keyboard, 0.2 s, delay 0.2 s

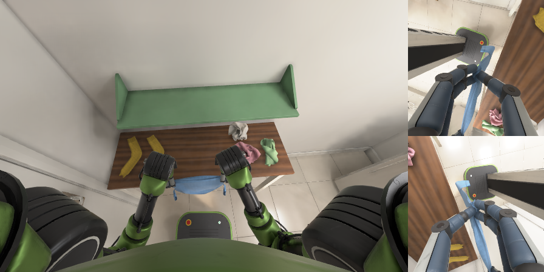R 91 671 197, 2 97 -24, -6 -24 -97, 0, tips 0 -8 145, 12 6 147, -12 3 147. L -145 671 178, 2 97 -24, -22 24 95, 0, tips 0 8 145, 12 -6 147, -12 -5 147. Base. Camera 1772, 0 85 52, 100 0 0

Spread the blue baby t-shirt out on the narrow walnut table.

R> a1 r11 L> a1 r11
